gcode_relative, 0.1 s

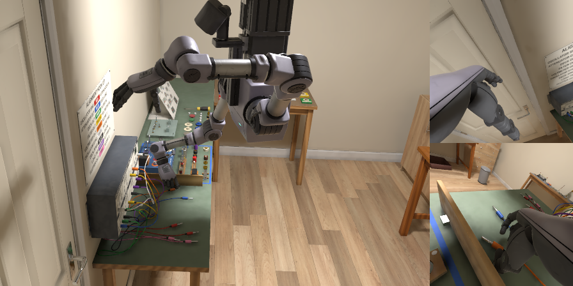R 294 -377 826, -12 -4 -99, -25 97 -1, 19, tips 15 23 108, 23 70 110, 5 43 74, -11 40 66, -27 37 59. L 503 367 1621, 13 -18 -98, -98 15 -16, 96, tips 15 12 123, 26 -105 124, 5 -106 125, -16 -106 122, -40 -102 103. Base. Camera 572 1514 2103, -23 -86 -47, -97 24 4

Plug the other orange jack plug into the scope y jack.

T1 G91 G1 X7.8 Y-1.1 Z0.2 A-0.1 B0.9 C-4.7 S19.2
